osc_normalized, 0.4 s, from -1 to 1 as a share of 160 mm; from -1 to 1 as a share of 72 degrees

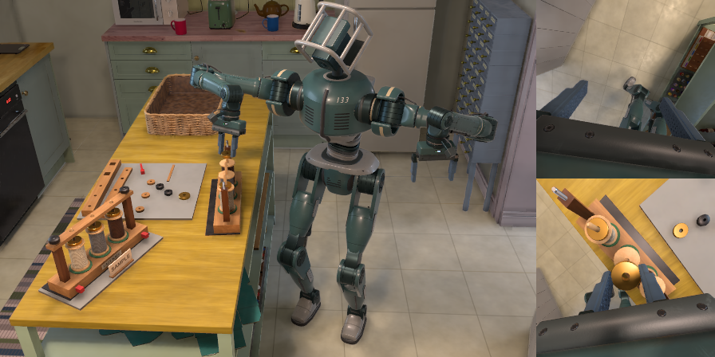R 427 -249 218, 26 0 -97, -1 -100 0, 40. L 288 441 219, 0 1 -100, 48 -87 -1, 110. Base. Camera 1911 735 1179, -75 -41 -52, -47 88 -3

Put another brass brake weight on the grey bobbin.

[0.069, -0.002, -0.105, -0.002, -0.005, 0.001, 0.51, 0.000, 0.000, 0.000, 0.000, 0.000, 0.000, -1.00, 0.000, 0.000, 0.000]
